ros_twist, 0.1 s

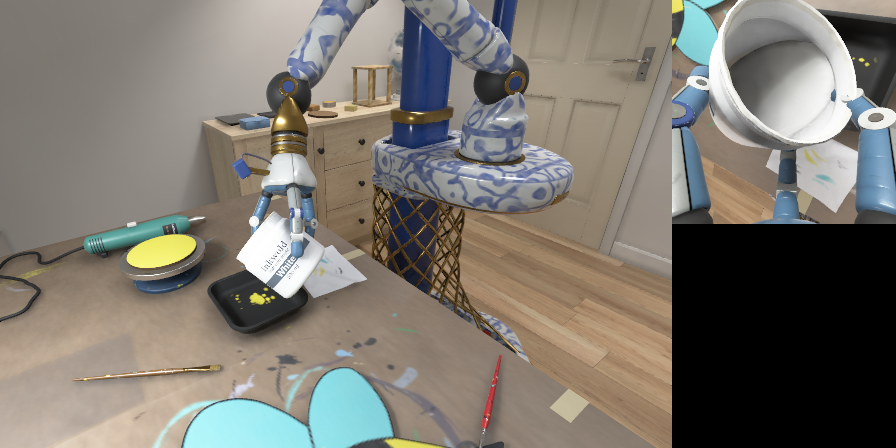R 101 -569 100, 41 -30 -86, -85 22 -48, 92, tips 0 -74 149, 40 33 152, -29 23 154. Camera 572 -790 400, -74 49 -45, 57 82 -3

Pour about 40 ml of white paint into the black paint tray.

twist: {linear: {x: 0.000, y: 0.000, z: 0.000}, angular: {x: 0.19, y: -0.20, z: 0.00}}
gripper: {position: 0.077}
thumb: {thumb_x: 0.000, thumb_y: 0.000, thumb_z: 0.000}
index: {index_x: 0.000, index_y: 0.000, index_z: 0.000}
middle: {middle_x: 0.000, middle_y: 0.000, middle_z: 0.000}
